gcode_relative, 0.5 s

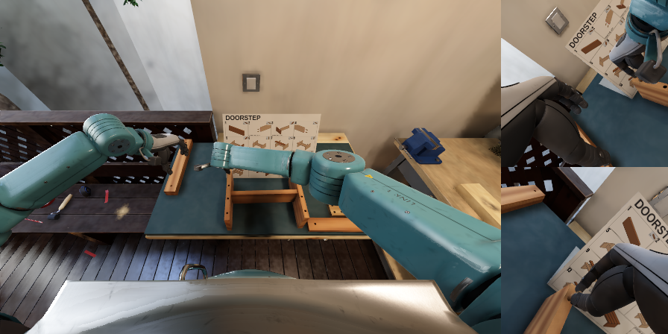R 512 88 164, 0 -1 -100, 100 1 0, 0, tips 15 37 124, 17 55 126, 6 45 63. L 458 245 276, 0 0 -100, -95 32 0, 72, tips 15 -3 124, 21 -90 126, 4 -90 125. Base. Head 0 52. Camera 93 0 705, 62 0 -78, 0 -100 0

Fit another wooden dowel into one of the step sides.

T1 G91 G1 X-0.8 Y-0.2 Z-2.5
T2 G91 G1 X0.0 Y0.0 Z0.0 A0.0 B0.0 C0.0 S72.2
